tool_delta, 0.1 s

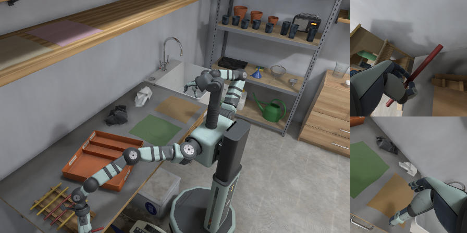R 136 934 1436, -1 100 0, -77 -1 63, 81, tips 13 -10 103, 18 89 104, 3 90 105, -11 90 102. L -384 1158 549, 1 100 -1, -33 1 94, 3, tips 15 -28 90, 15 -49 91, 5 -38 54, -8 -35 49. Base. Camera 2039, 2 62 78, 100 -3 0

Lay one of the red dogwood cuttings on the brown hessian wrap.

R500500500500500500500 L501501494500500500498t500497499i501502499m500500500r500500500 B500500500
